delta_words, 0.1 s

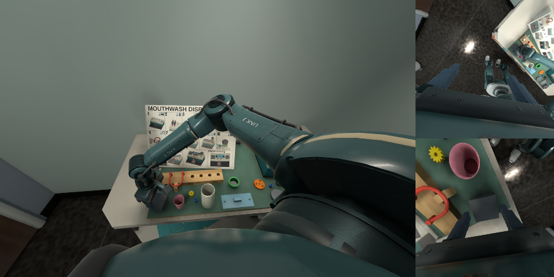R -209 560 259, 0 100 0, -20 0 -98, 68. L -436 0 54, 0 100 0, 82 0 57, 110. Base. Head -35 42. Camera 620, 0 67 74, 100 0 0

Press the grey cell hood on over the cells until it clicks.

R down 15 tipaway 0 L right 0 B500500500 E500500
